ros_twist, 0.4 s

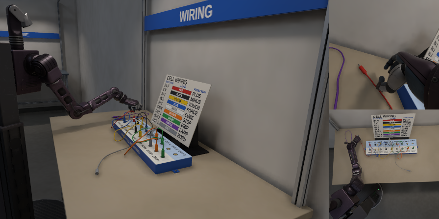R 533 -436 64, 29 -21 -93, 30 -91 29, 12, tips 14 22 91, 15 57 92, 6 37 62, -8 34 55, -18 33 50. Base. Camera -818 -1207 481, 89 38 -25, 40 -92 3

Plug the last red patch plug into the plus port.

twist: {linear: {x: 0.056, y: -0.003, z: 0.049}, angular: {x: 0.26, y: -0.36, z: -0.28}}
gripper: {position: 0.013}
thumb: {thumb_x: 0.000, thumb_y: 0.000, thumb_z: 0.000}
index: {index_x: 0.000, index_y: 0.000, index_z: 0.000}
middle: {middle_x: 0.000, middle_y: 0.000, middle_z: 0.000}
ring: {ring_x: 0.000, ring_y: 0.000, ring_z: 0.000}
little: {little_x: 0.000, little_y: 0.000, little_z: 0.000}
cmd_vel: {linear: {x: 0.000, y: 0.000}, angular: {z: 0.000}}
